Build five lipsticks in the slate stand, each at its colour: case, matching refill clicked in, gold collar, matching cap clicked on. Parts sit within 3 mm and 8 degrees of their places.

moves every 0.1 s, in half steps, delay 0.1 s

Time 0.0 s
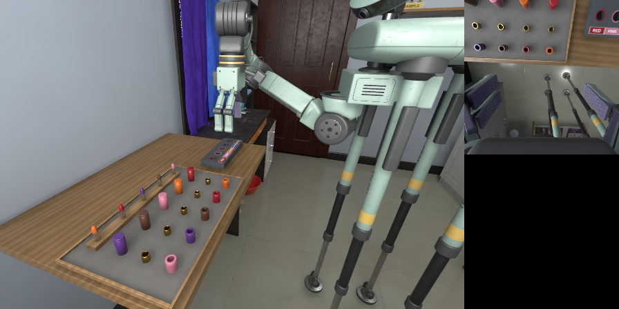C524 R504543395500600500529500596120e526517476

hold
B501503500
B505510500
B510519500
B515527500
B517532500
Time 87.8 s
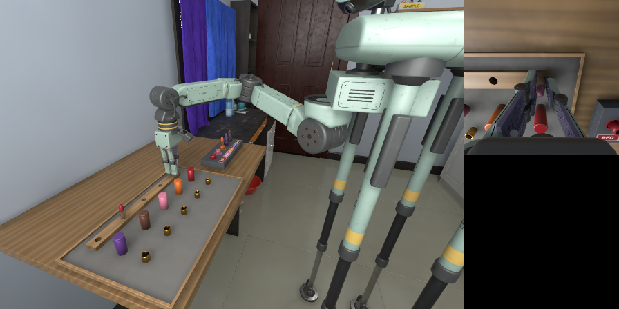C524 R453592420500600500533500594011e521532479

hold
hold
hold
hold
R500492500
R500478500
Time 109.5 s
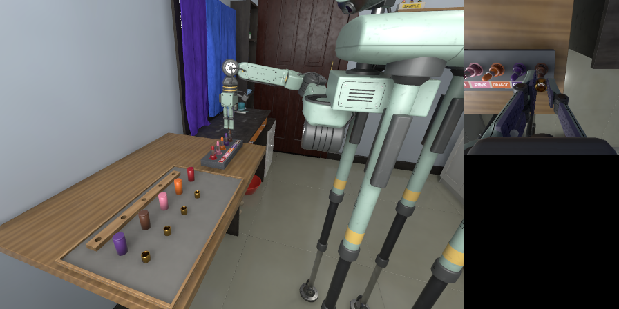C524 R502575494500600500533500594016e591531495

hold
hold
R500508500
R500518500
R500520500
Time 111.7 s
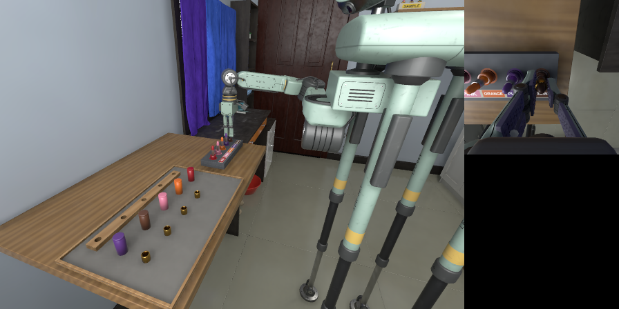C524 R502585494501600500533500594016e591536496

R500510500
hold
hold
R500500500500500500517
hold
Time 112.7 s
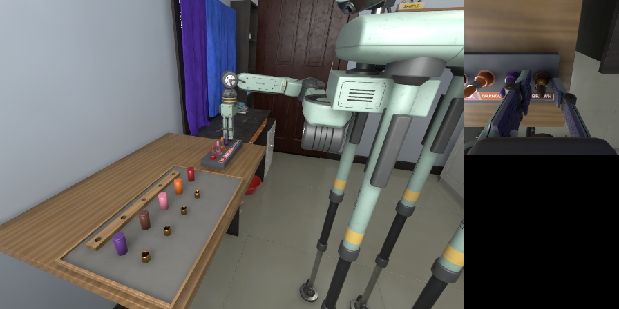C524 R502586494501600500533500594033e591537496

R500466500
R500442500
R498426496
R493428472
R487444443
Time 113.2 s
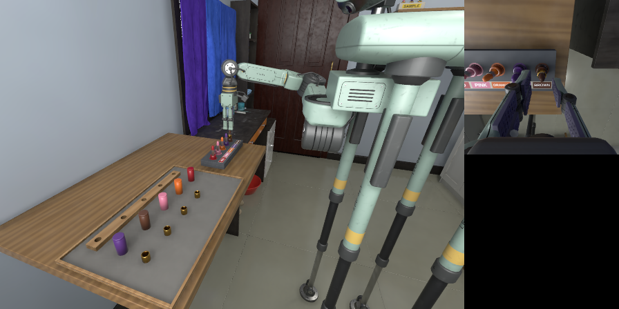C524 R502573493501600500533500594033e590532495

R480474419
R477496405e468476496
R475508399e462480498
R475512397e456480498
R475514397
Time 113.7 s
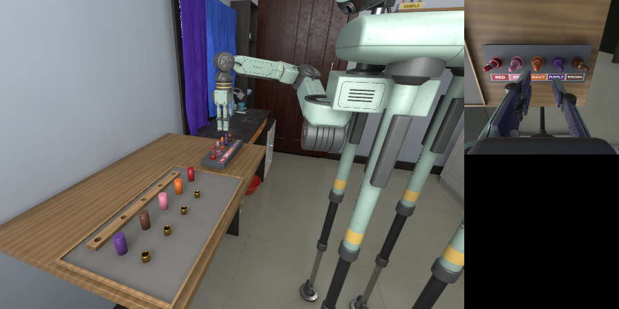C524 R496569469501600500533499594033e583524494

R475514399
R475516397
R475516395e426500496
R475516399e416512496
R475516399e414504488
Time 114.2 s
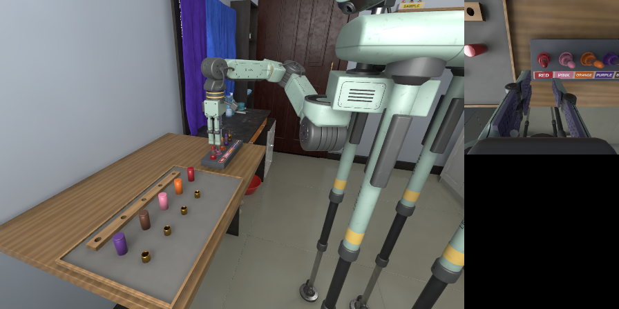C524 R489573438501600500533499594033e560521492

R475518397e407510483
R475518395500500502500e399518479
R475518401
R475518399
R475518401e408508454
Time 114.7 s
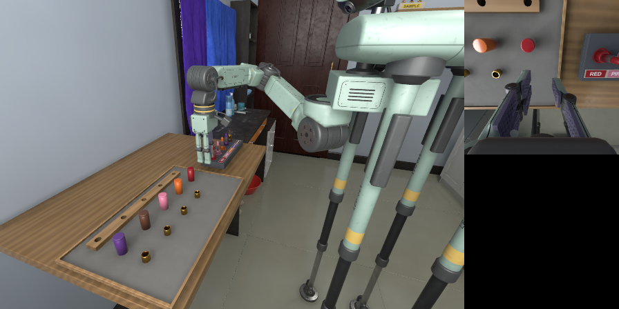C524 R483578413501600501533499594033e539522486

R477522403e406528453
R478534415e420528456
R485540437
R492540466
R497534488
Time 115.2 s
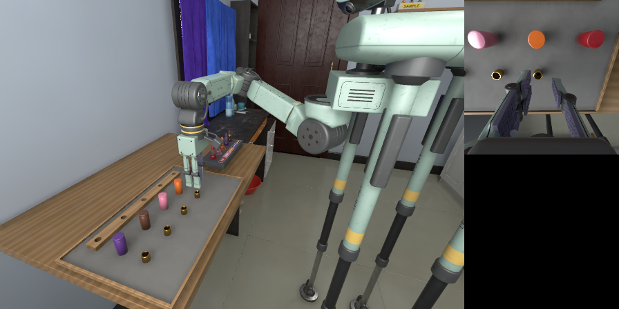C524 R478586390501600501533499594033e517525473

R500520500
hold
R500500502
hold
R500502500
R500512500
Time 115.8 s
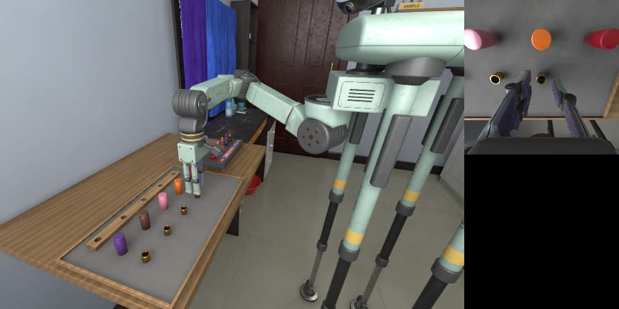C524 R478589390500600500533500594033e515527472

R500524502
R500528500
R500526500
R500518500
hold
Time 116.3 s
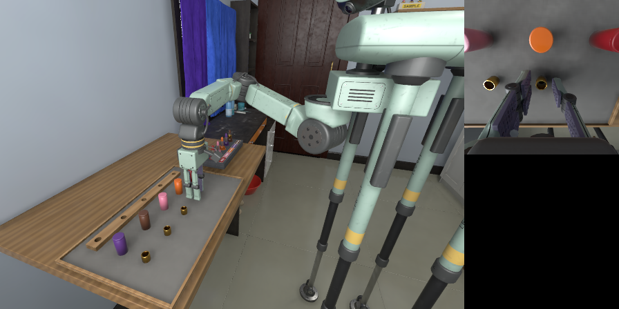C524 R478595390500600500533500594033e514530473

hold
hold
R500500500500500500477
hold
hold
hold
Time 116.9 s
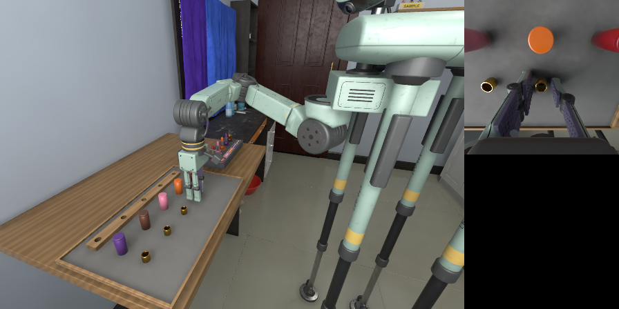C524 R478596390500600500533500594027e514530473

hold
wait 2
R500500500500500500494
hold
hold
R500490500
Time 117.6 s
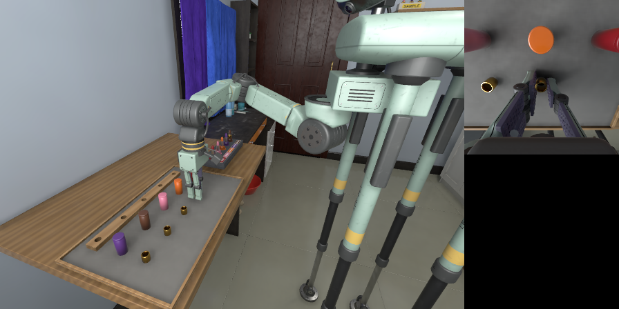C524 R478596390500600500533500594016e514530473

R500474502
R503460520
R510452549
R518452575
R522456591
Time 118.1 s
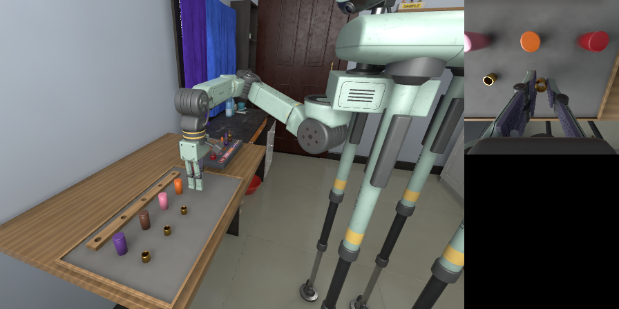C524 R479588395500600500533500594016e520528476

R523462601
R523466605
R525466607
R525468605
R523468605
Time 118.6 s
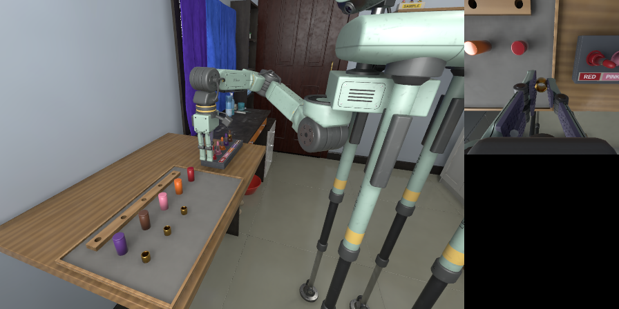C524 R486576425500600499533501594016e549530492

R523470607e593490519
R525472609e596474509
R525472607e584488506
R523476607e576488500
R523482607e572480493
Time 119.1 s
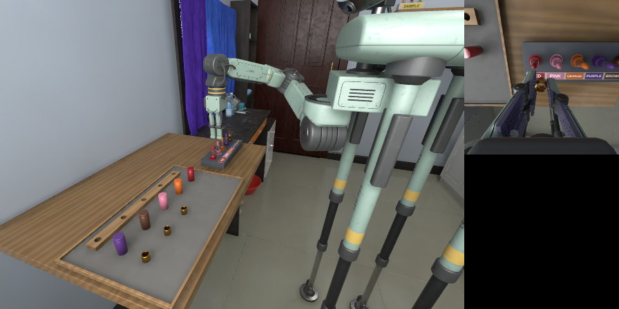C524 R491569452500600500533500594016e568528495

R525488609e562496497
R525500605e550516502
R520520585e538524504
R512538551e522526505
R503542524e512522505
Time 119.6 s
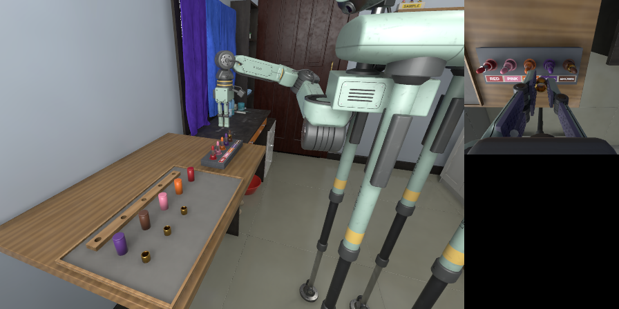C524 R498568479500600499533501594016e584529495

R500532508
R500518500
hold
R500502500
hold
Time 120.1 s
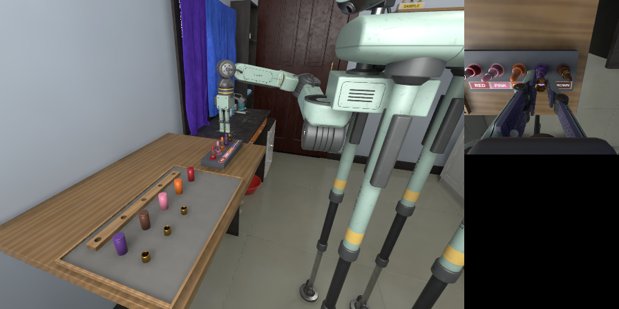C524 R498575482500600500533500594016e585533496

hold
R500510500
R500520500
R500522500
R500518500
R500510500
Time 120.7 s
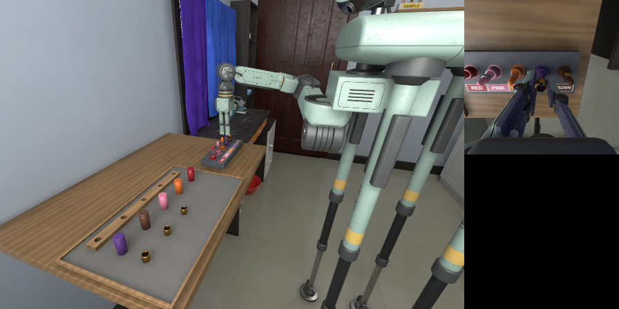C524 R498578483500600500533500594016e586535496

hold
hold
hold
R500502500498500500500
R500504500496500500500
R500506500
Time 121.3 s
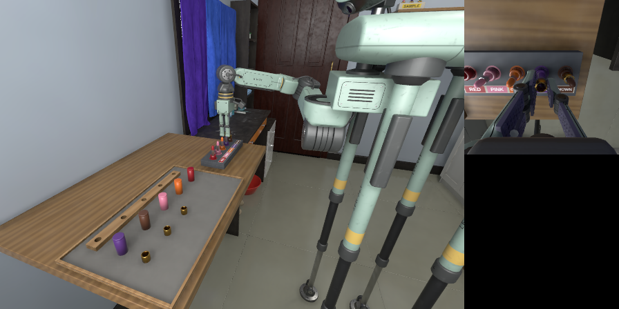C524 R498580483500600499533501594016e586535496

R500510500
R500512500
R500512500
R500510500
R500510500
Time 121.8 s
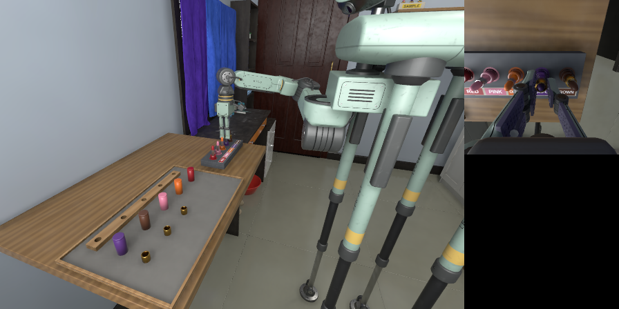C524 R498583483500600499533501594016e586537497

R500510500
R500512500
R500512500
R500512500
R500508500
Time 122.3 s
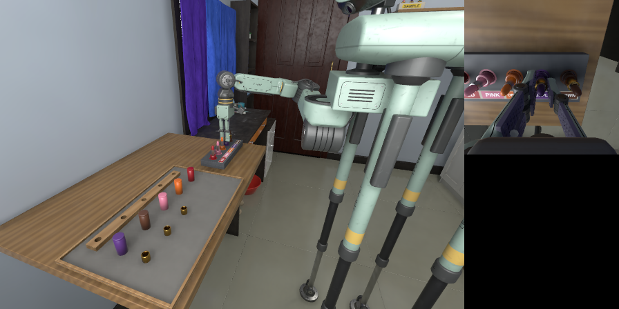C524 R498586483500600499533501594016e586539497

hold
hold
R500500500500500500517
hold
hold
hold
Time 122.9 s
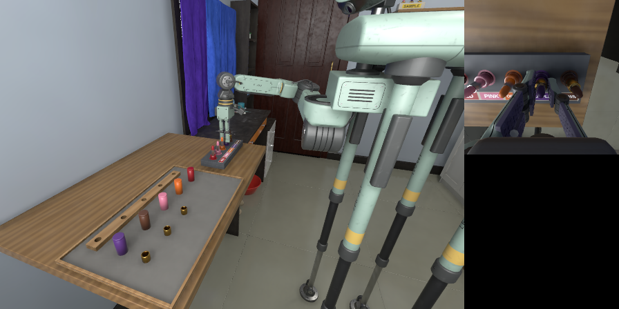C524 R498587483500600499533501594021e586539497

hold
hold
hold
hold
R500484500
R500466500
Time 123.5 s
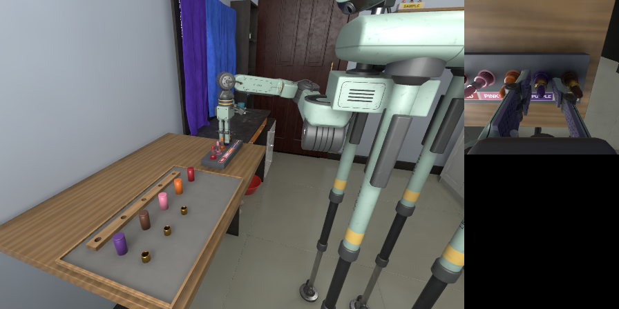C524 R498586483500600499533501594033e586539497

R500440500
R498424494
R492432468
R485452439
R478478415
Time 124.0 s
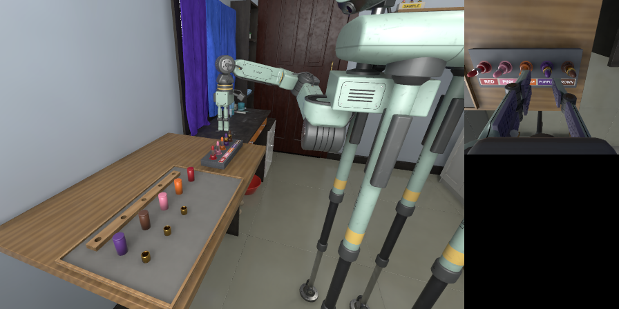C524 R496569476500600499533501594033e582530495

R475500401e454474496
R475512397e448474494
R475516395
R475518397
R473518395
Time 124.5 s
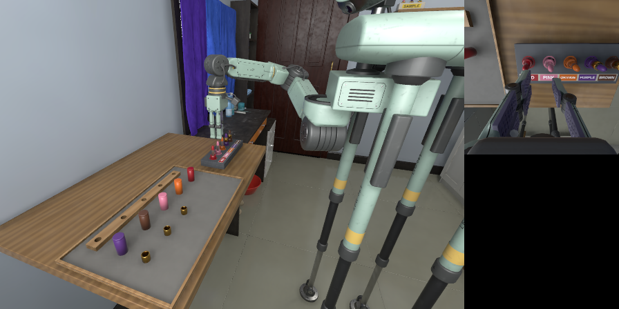C524 R490571450501600499533501594033e570524494

R473518397500500500500
R475520397e413498482
R473520395e405514481
R473520397
R473522397
